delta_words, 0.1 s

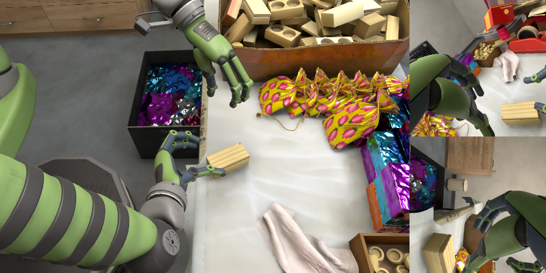R -29 517 317, 64 51 58, -61 -12 78, 72, tips 15 -3 144, 23 84 144, 6 84 143. L 9 442 423, 18 97 -17, -72 25 65, 55, tips 15 -6 146, 23 -76 144, 6 -76 144. Camera 611, -5 81 58, 100 6 0

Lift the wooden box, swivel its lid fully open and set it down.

R down 5 away 1 tipnear 1 ccw 4 tipright 2 close 1t500500501i500500500m500500500 L right 4 down 2 near 4 cw 2 open 1t500500500m500500500
